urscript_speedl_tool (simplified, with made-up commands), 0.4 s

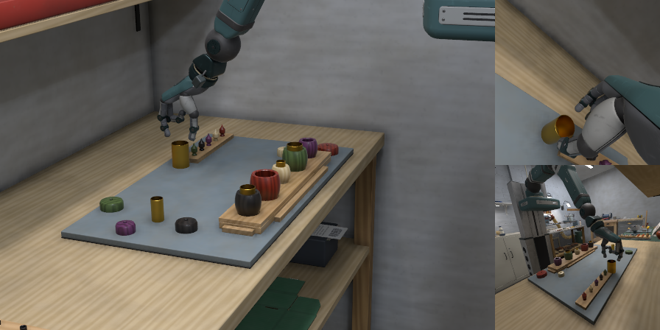R -163 531 1767, 0 100 0, -86 0 50, 33, tips 15 14 124, 15 80 125, 6 43 74. Base. Camera 623, -1 33 95, 100 2 0

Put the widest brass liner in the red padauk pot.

speedl(in_tool([0.001, -0.002, 0.044, 0.00, 0.00, 0.00]), a=5)
rq_move(187)
set_thumb([0.000, 0.010, 0.000])
set_index([0.000, -0.007, 0.000])
set_middle([0.003, 0.000, 0.001])
set_base([0.000, 0.000, 0.000])
